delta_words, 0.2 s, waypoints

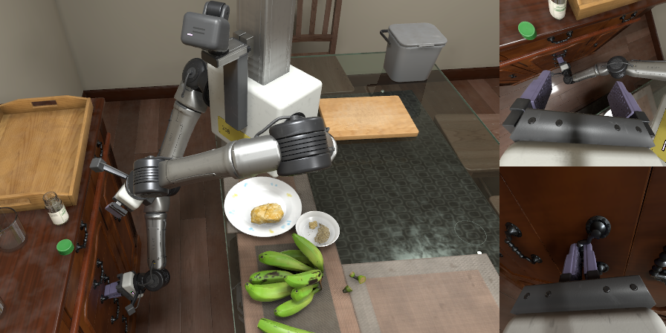R -461 1320 714, -95 29 -11, -29 -96 -4, 8. L -290 774 678, -52 75 40, 43 -17 89, 94. Base. Camera 1391, 1 71 71, 100 -1 0

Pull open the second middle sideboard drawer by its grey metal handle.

R right 1 away 1 tipright 1 close 7 L right 0
